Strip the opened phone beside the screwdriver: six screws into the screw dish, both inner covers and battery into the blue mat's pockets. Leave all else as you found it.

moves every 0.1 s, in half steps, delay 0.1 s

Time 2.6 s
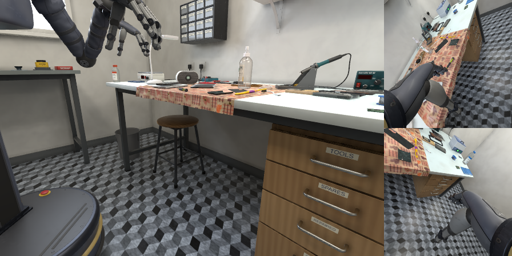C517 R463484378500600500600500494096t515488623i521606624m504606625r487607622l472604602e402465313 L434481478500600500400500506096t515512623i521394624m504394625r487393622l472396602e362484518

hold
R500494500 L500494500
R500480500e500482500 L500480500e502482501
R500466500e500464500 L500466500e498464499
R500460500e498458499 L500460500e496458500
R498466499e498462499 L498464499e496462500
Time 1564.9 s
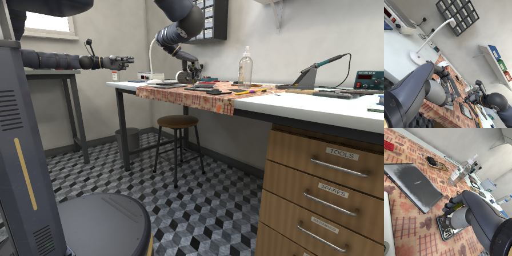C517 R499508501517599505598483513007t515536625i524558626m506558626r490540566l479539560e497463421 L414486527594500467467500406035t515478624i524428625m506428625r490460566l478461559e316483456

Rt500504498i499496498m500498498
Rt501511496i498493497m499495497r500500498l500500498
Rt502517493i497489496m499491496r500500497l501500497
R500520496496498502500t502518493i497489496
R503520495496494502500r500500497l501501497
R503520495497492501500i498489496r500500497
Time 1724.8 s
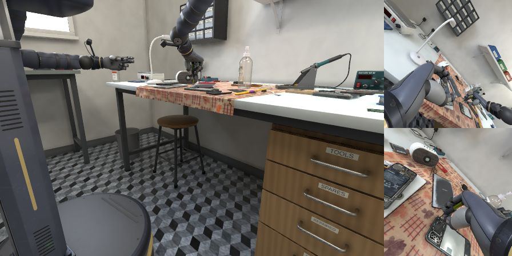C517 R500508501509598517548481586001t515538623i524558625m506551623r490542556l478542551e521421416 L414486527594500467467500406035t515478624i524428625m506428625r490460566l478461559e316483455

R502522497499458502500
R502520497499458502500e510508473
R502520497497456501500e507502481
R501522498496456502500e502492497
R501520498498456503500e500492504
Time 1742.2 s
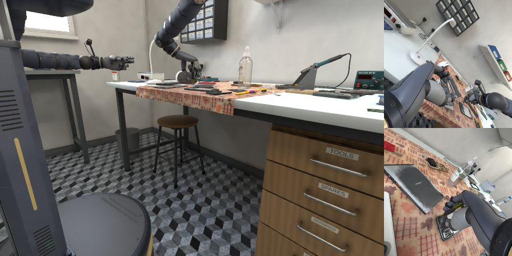C517 R499508502519598504597481514015t515531625i523561626m506562626r490540566l479539560e505435434 L414486527594500467467500406035t515478624i524428625m506428625r490460566l478461559e316483455

Rt500506500
Ri500499499m500495500
Rt500504498i499496498m500499499r500500499l500500499
Rt501510495i499492497m500497497r500500497l500500498
R502518497498498503500t501512495i498491497m500497497l501500497
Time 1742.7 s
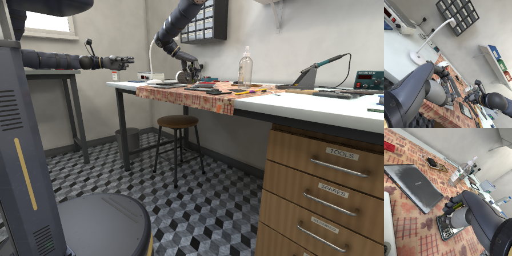C517 R499508502519598504597481514006t515536625i524559626m506557625r490540566l479539559e505435434 L414486527594500467467500406035t515478624i524428625m506428625r490460566l478461559e316483455

R502518497498494503500t502515494i498490496m500495497r500500497
R500518496497488501500t502516494i498490496r500500497l501500497
R500518496497482501500t502517494i498489496m500495498r500500497
R502518497499476502500r500500497l500500498
R503518495499472502500i497488496r500500497l500500498
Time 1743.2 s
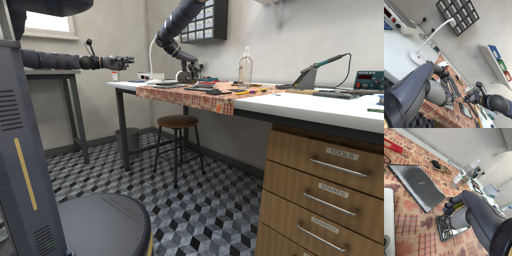C517 R499509502518598506595481524003t515538623i524557625m506555623r490540561l480539555e507434432 L414486527594500467467500406035t515478624i524428625m506428625r490460566l478461559e316483455

R503518495497470501500l500500498e520488480
R502518497497466501500t501517494r500501497l500501498e521486478
R503518495497462501500e526486471
R503518495498458503500
R503518495498456503500i497487495m500497499r499501499l500501499
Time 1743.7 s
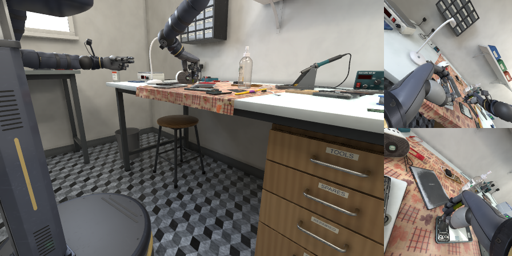C517 R499508501516598511583481553002t517538624i524558626m506554623r491540557l479540552e513430426 L414486527594500467467500406035t515478624i524428625m506428625r490460566l478461559e316483455

R503518495497456501500
R505518496497456501500t498515494m500499500r499501499l500501499e522488466
R505518496499458502500t497514494r500502499l500501499e519484470
R503518495499458502500t496513495i498488496m500501501
R505518496497456501500t496512495
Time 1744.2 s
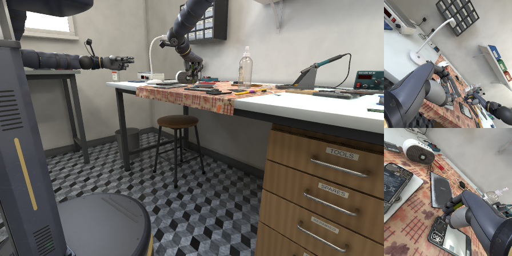C517 R499508501510598516556481581002t518539624i524558626m506553623r490542556l478541551e520425417 L414486527594500467467500406035t515478624i524428625m506428625r490460566l478461559e316483455

R505518496497456501500i498489496
R505518496499458502500t498511496e511486479
R505518496499458502500t501511496i498492497m500497498
R505518496497456501500
R505518496497456501500
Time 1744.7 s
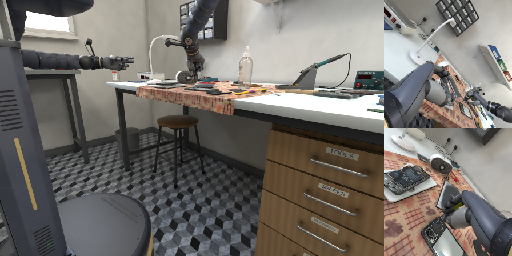C517 R500508501503598519519481596002t515539624i525556626m506555624r490543556l478542551e523420410 L414486527594500467467500406035t515478624i524428625m506428625r490460566l478461559e316483455

R504518498497456501500t501513495i497491496m500496498
R504518498497458501500t501514494i497490496
R506518499497458501500t501516494i497489496m500495498
R504518498497456501500t500517494i497488496
R503518499498456499500
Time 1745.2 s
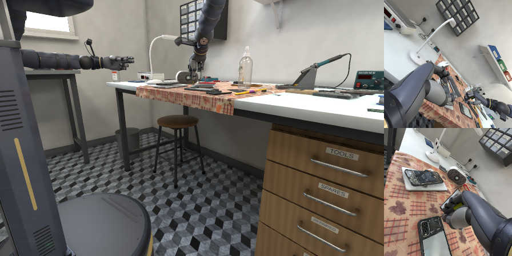C517 R501508501496598518480481596001t518539623i524558626m505553623r490543556l478542551e523414411 L414486527594500467467500406035t515478624i524428625m506428625r490460566l478461559e316483455

R503518499500458500500i497487495
R503518499499458502500t497514494i498488496m500499499
R503518499497462501500t497512495i498490496
R500518500497466501500t497510496i498491497m501499500e489522521
R500516500498470499500t499509497e491526513
